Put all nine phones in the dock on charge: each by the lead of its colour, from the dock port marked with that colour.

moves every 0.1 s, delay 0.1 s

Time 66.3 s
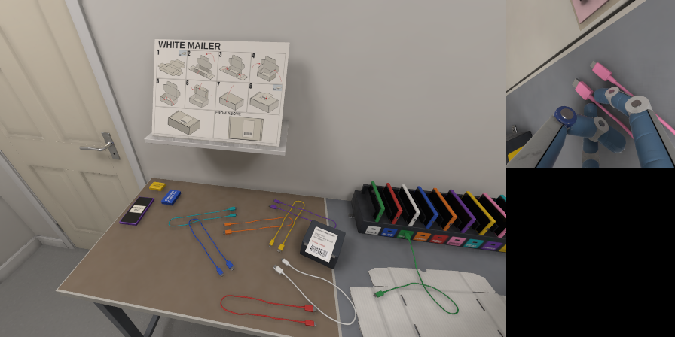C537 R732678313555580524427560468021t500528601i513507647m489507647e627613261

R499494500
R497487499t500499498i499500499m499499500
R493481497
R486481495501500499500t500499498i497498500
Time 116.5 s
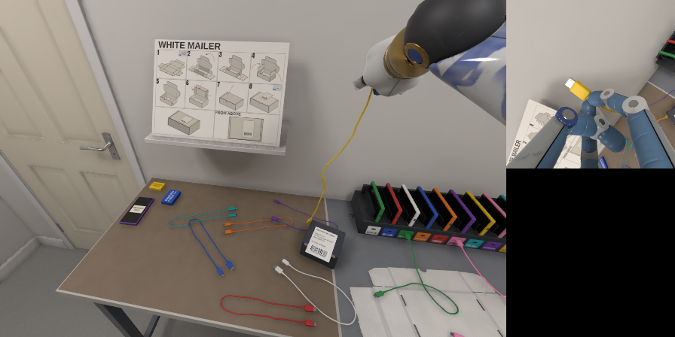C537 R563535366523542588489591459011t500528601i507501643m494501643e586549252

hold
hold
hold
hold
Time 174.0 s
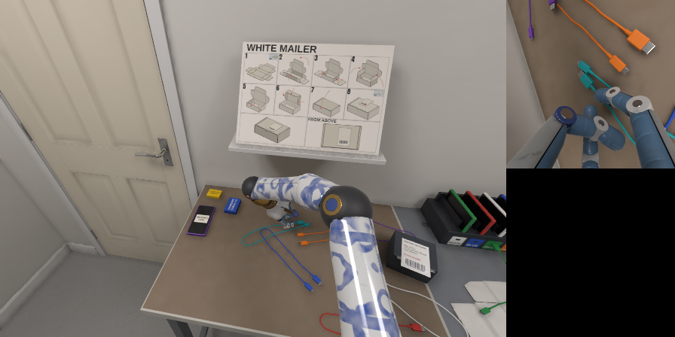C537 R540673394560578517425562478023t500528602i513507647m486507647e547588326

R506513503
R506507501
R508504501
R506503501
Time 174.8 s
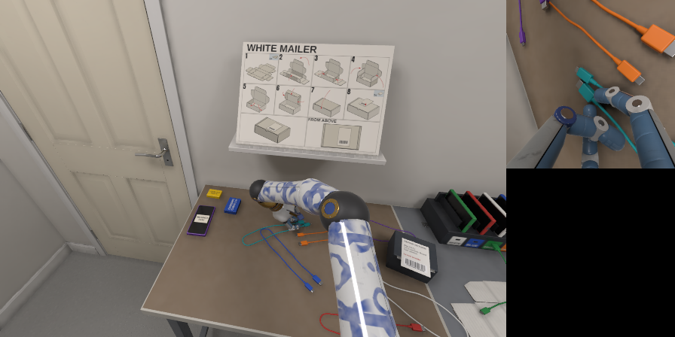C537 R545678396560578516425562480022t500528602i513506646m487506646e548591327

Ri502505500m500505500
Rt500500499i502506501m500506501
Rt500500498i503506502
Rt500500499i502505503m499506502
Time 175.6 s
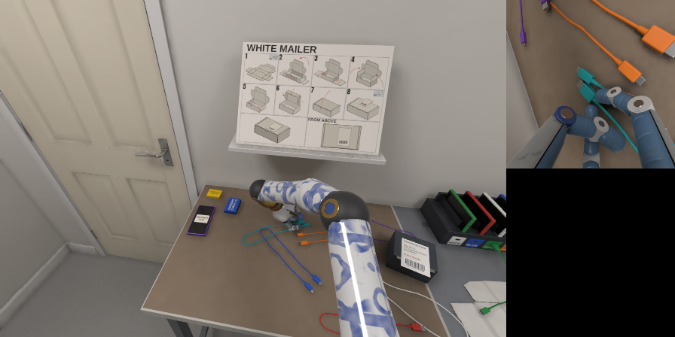C537 R545678396560578516425562480022t500528601i513508646m487508646e548591327

R500503500m497498501
Ri502501501
Rt500500499i503504501m496503502
Ri491498497m508498499
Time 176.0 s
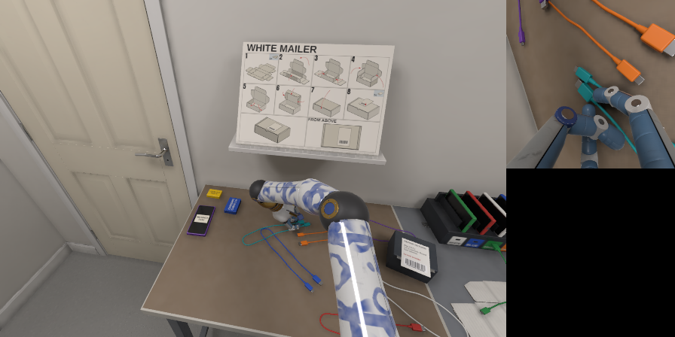C537 R544678396560578516425562480021t500528603i513505646m486505646e548591327

Ri487497494m512497495
hold
hold
Rt500500498m505500498
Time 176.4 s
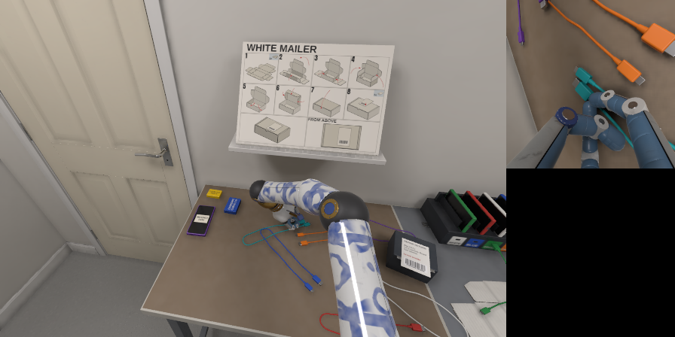C537 R545679396560578516425562479012t500528602i506503644m493502644e548591327

Rt500500497
Rm504501498
hold
hold
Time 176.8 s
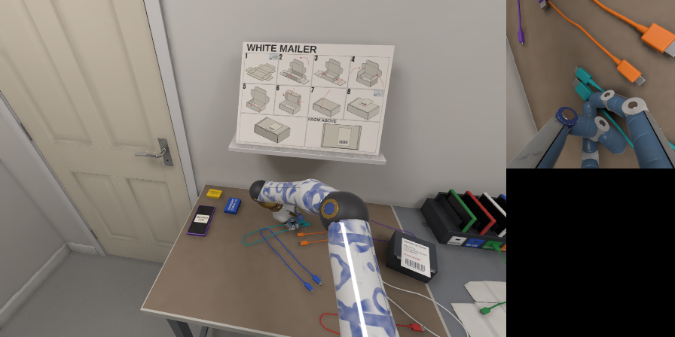C537 R545679396560578516425562479012t500528599i506504643m493503644e548591327

hold
hold
R500497500t500500503
R500493500
R500489500t500500499
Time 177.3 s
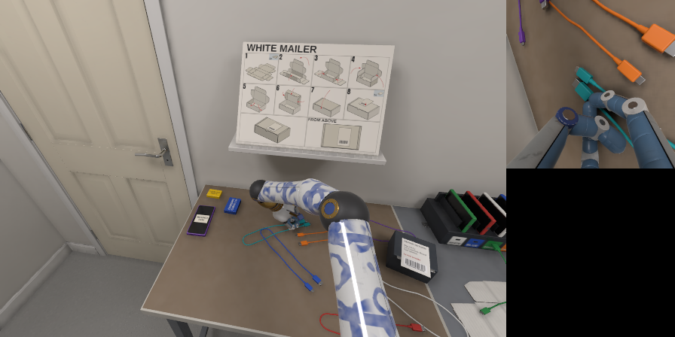C537 R545677396560578516425562479012t500528601i505504643m493503644e548591327

R500487500
R500489500
R500492499
hold
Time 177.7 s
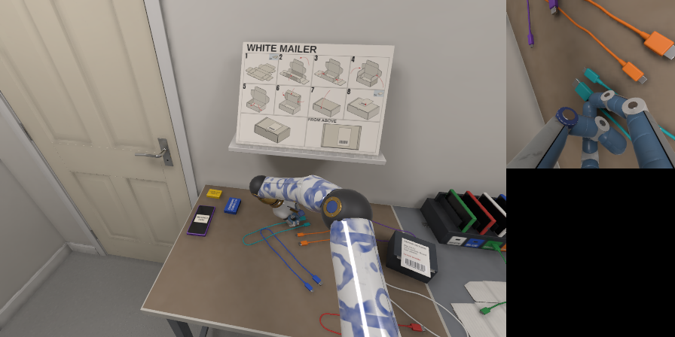C537 R545673396560578516425562479012t500528599i505504643m493503644e548588326

hold
hold
R500497500
R500494500
R500488500
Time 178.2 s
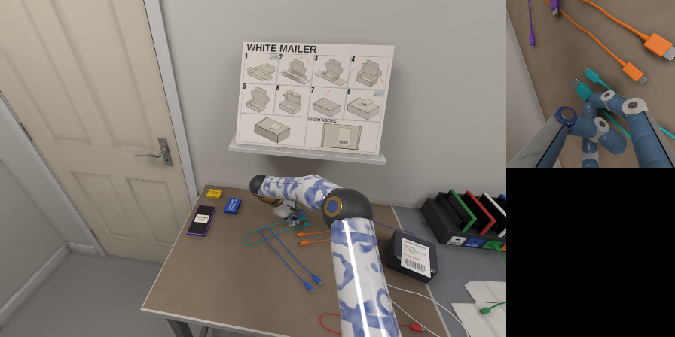C537 R545672396560578516425562479012t500528599i505504643m493503644e548587325

R500482499
R499477492500499499500
R498475483501498499500
R495476470502496498500
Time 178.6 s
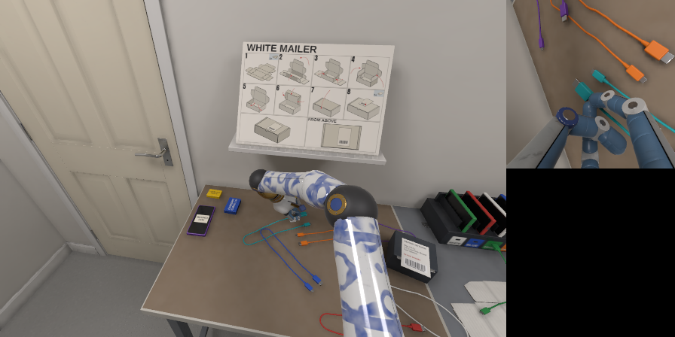C537 R544664394561578517425563479012t500528599i505504643m493503644e549580321

R493479461502494498500
R491477462501493498500e506466474
R490471468501493497500
R487462478502493497500
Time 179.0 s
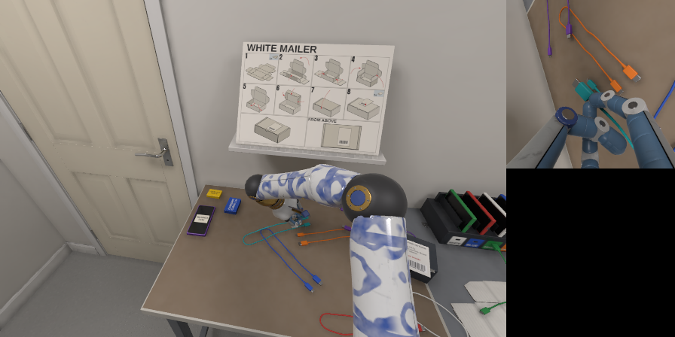C537 R541654379561575526429566474012t500528599i505504643m493503644e551565310

R484453486502492497500
R483450492502492497500
R484449493502492497500
R487449490502494498500e497480471
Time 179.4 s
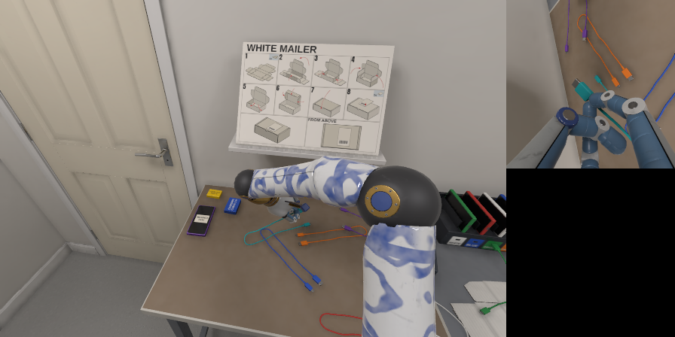C537 R535634374560571536436570468012t500528599i505504643m493503644e548553298

R491449485501496499500e499480469
R495451482e497481468
R496454481e496483469
R496463483e496488475
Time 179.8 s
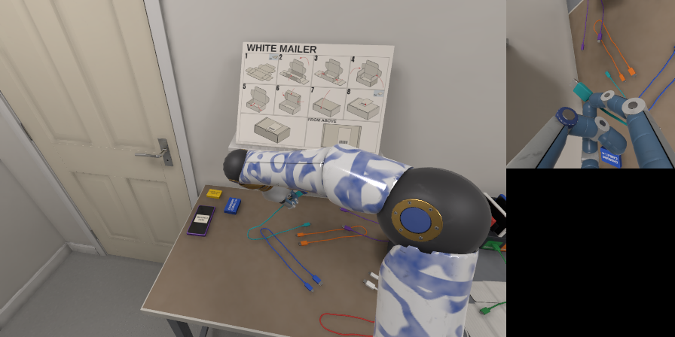C537 R531613367559570540438571466012t500528599i505504643m493503644e547545284

R498475489
R500487495
hold
R500499500
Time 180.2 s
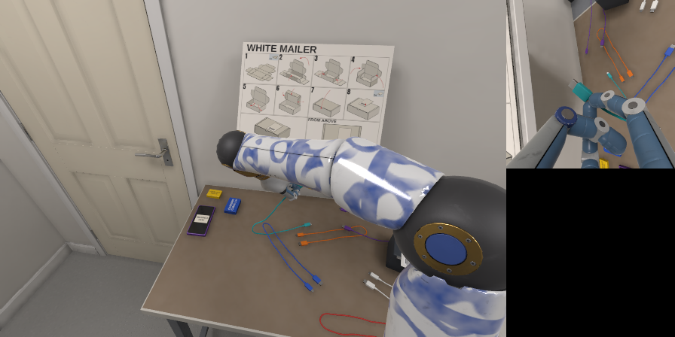C537 R530603363559570540438571466012t500528599i505504643m493503644e547543279

hold
hold
hold
hold
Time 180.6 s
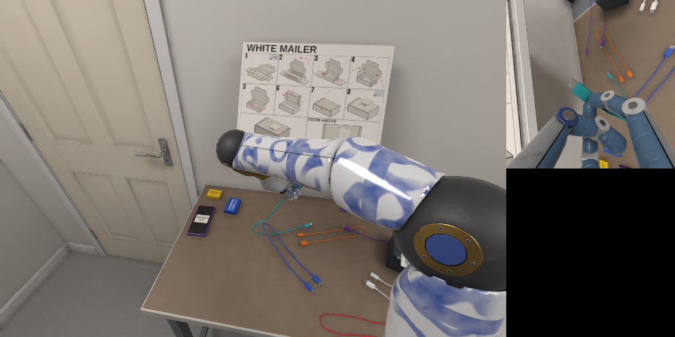C537 R530603363559570540439571466012t500528599i505504643m493503644e546543279

hold
R501499501501498499500
R501498504501496499500e505500499
R502496508501493498500e509501501
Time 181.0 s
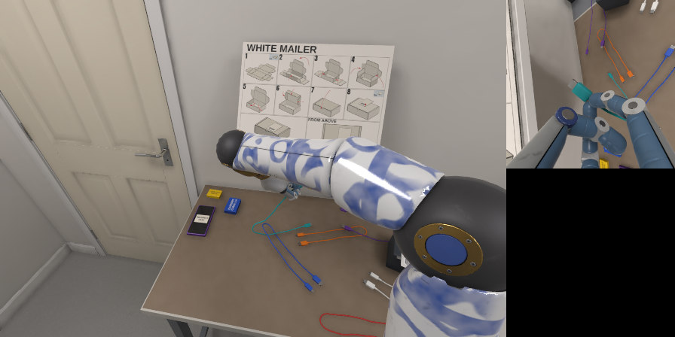C537 R530603364559569542440572465012t500528599i505504643m493503644e547543279

R504493512502490497500e512501500
R506489514503487496500e514500496
R508484514503486495500e516499492
R510481514503485495500e517498489
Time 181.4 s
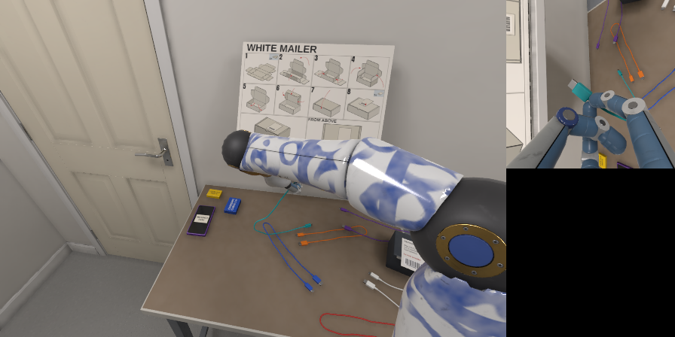C537 R532599369555565552449576459012t500528599i505504643m493503644e553543278

R511477513503486496500e518497485
R513474510504487496500e518498483
R514471508504487496500e520499483
R516468507504487497500e525501483
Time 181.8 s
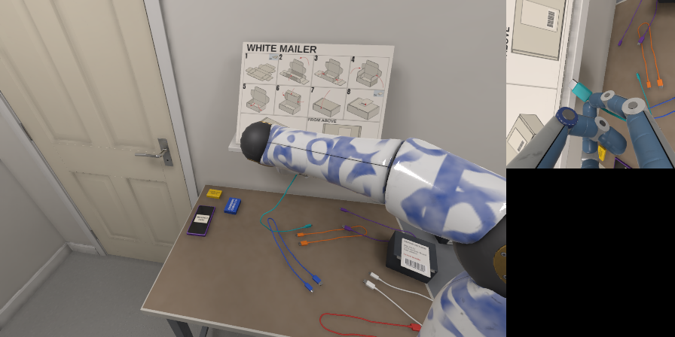C537 R537589375547559566463580453012t500528599i505504643m493503644e561542271

R520462506504487497500
R525453502505487496500
R530443497506487496500e538509479
R535434491507488496500e536510476
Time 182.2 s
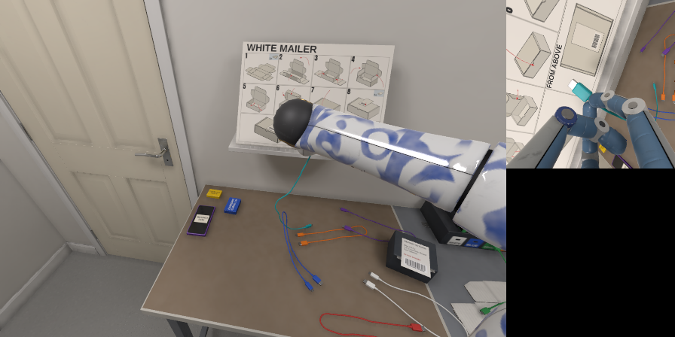C537 R547567376533552579478585453012t500528599i505504643m493503644e576545263

R536433485507489497500e530510476
R533437480506492497500e522509477
R528448480504495498500e513505482
R519462483503497498500e506503487
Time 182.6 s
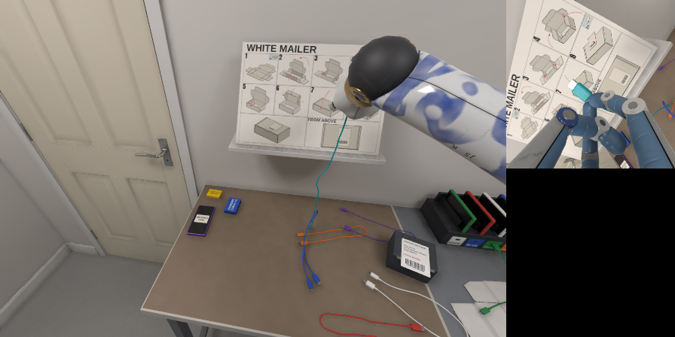C537 R559543370525545586487589457012t500528599i505504643m493503644e586549254

R510478490502498499500e503501492
R504491496
hold
hold
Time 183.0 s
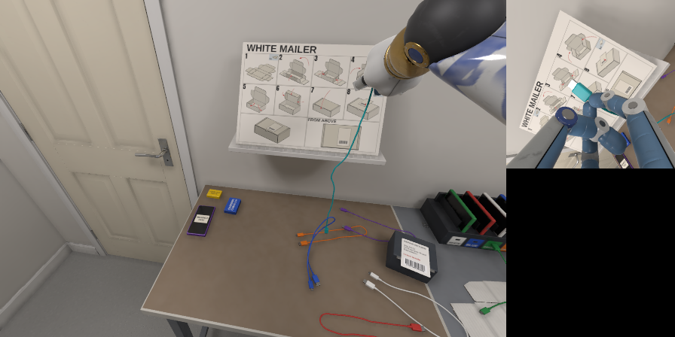C537 R564534366523543587489590459012t500528599i505504643m493503644e587549252

hold
hold
hold
hold
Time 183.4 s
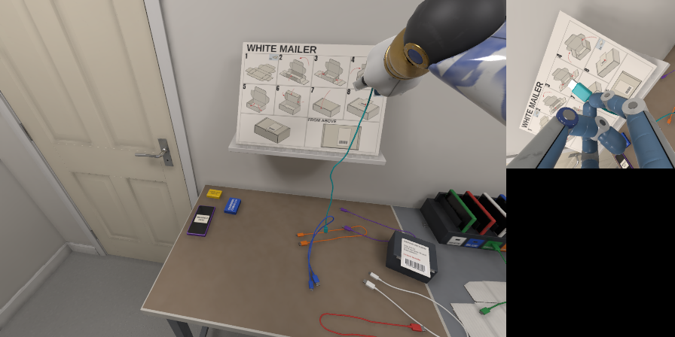C537 R564535366523543587489590459012t500528599i505504643m493503644e587549252

hold
hold
hold
hold
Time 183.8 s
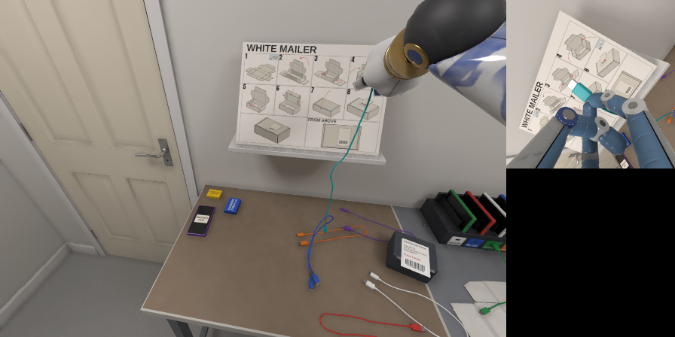C537 R564535366523543587489590459012t500528599i505504643m493503644e587549252

R495500500
R488499500
R478498500
R471498499
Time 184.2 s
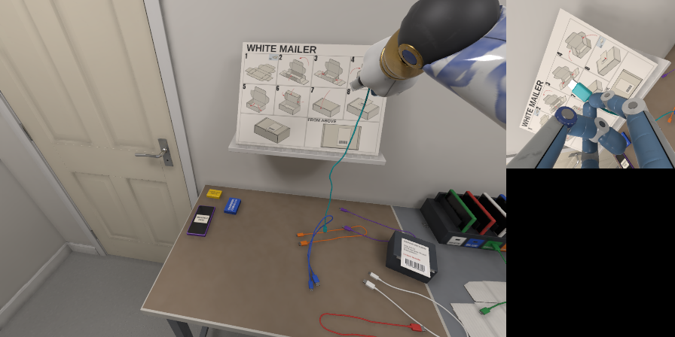C537 R560534366524543587489590459012t500528599i505504643m493503644e584548253

R466498499
R463497499
R462497500
R463497500e473490503
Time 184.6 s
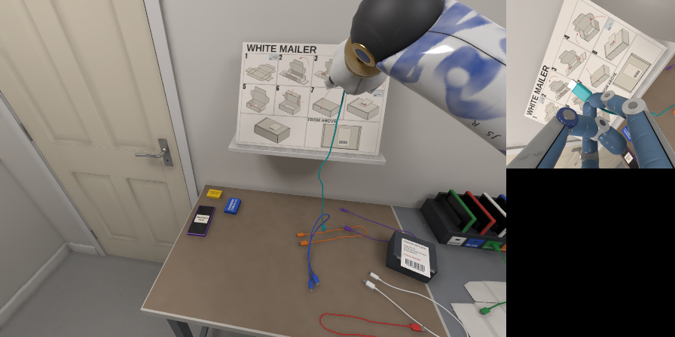C537 R545533366524543587489590459012t500528599i505504643m493503644e575544256

R466494499e472491502
R468490498e472492502
R473483498
R477476497
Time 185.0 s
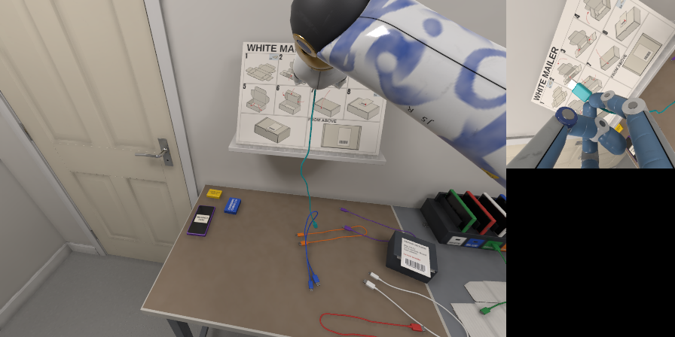C537 R531530365524543587489590459012t500528599i505504643m493503644e562540256

R480472496
R482470496
R483470497
R484471497
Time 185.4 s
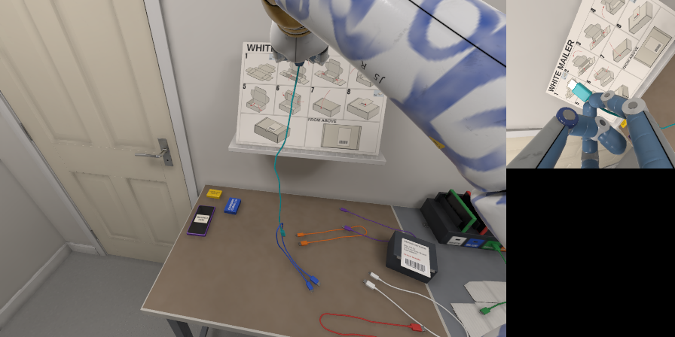C537 R523518364523543587489590458012t500528599i505504643m493503644e546538257

R488478496
R492485498
R497493500501500500500
hold
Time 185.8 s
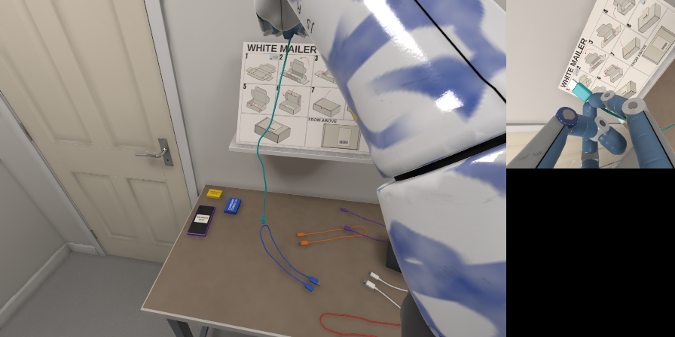C537 R518510363524543587489590459012t500528599i505504643m493503644e532539256

R500499500
hold
hold
hold
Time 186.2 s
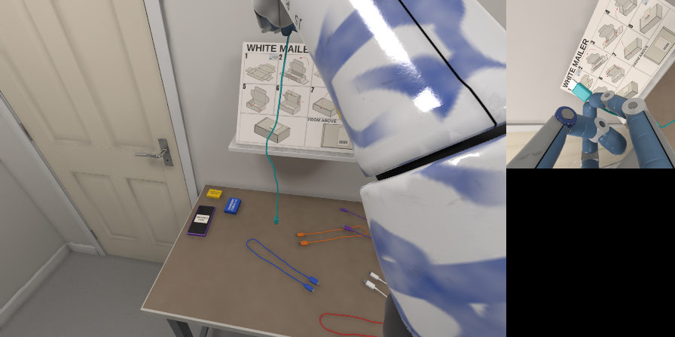C537 R518510363524542587489591459012t500528599i505504643m493503644e532539256

hold
hold
hold
hold
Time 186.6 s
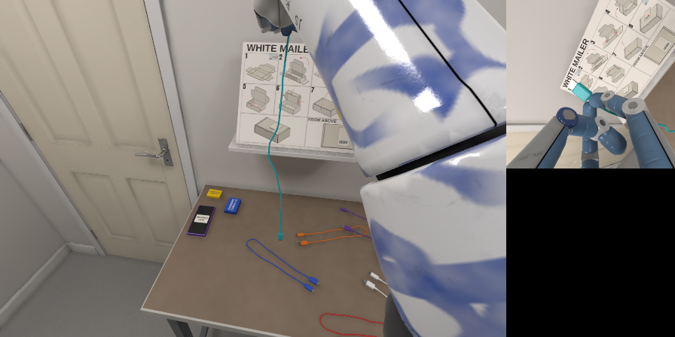C537 R518510363524542587489591459012t500528599i505504643m493503644e532539256

hold
hold
hold
hold
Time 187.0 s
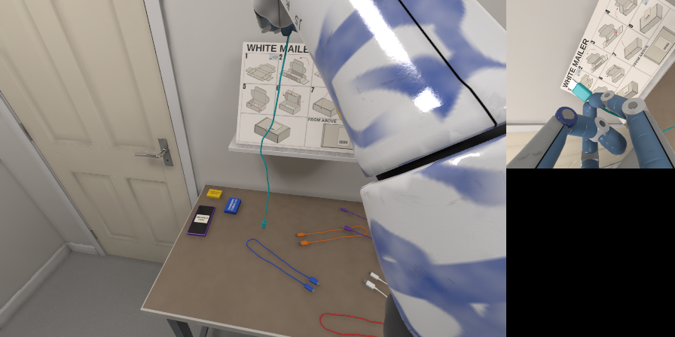C537 R518510363524542587489591459012t500528599i505504643m493503644e532539256

hold
hold
hold
hold
